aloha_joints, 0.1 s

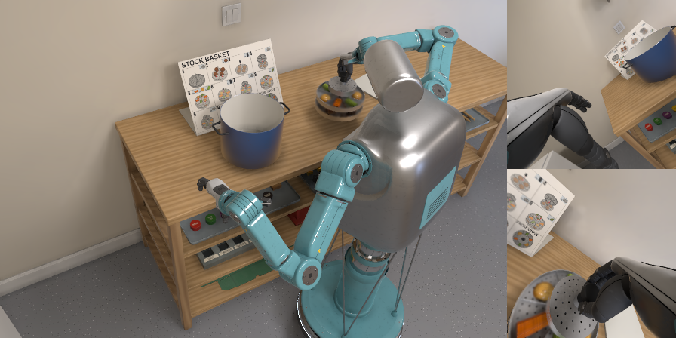R joints 127 70 -112 132 62 -88 92, 454 -331 1053, 3 -2 -100, 86 -51 4, 22, tips 15 27 124, 24 65 126, 6 64 125. L joints -13 44 80 122 90 -97 -19, 293 520 1092, 34 -6 -94, -93 16 -34, 96, tips 15 12 123, 21 -106 124, 4 -106 125. Torso joints 299. Base. Camera -393 1113 2128, 48 -52 -70, -72 -70 3
[-0.220, 0.764, 1.404, 2.127, 1.571, -1.686, -0.323, 1.00, 0.015, 0.012, 0.123, 0.021, -0.106, 0.124, 0.004, -0.106, 0.125, 2.216, 1.217, -1.961, 2.305, 1.075, -1.544, 1.613, 0.23, 0.015, 0.027, 0.124, 0.024, 0.065, 0.126, 0.006, 0.064, 0.125, 0.299, 0.000, 0.000, 0.000]

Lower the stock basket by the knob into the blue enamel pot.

[-0.220, 0.760, 1.403, 2.125, 1.570, -1.686, -0.329, 1.00, 0.015, 0.012, 0.123, 0.021, -0.106, 0.124, 0.004, -0.106, 0.125, 2.314, 1.191, -1.872, 2.250, 1.223, -1.628, 1.528, 0.07, 0.018, 0.054, 0.114, 0.021, 0.048, 0.120, 0.005, 0.052, 0.120, 0.300, 0.000, 0.000, 0.000]
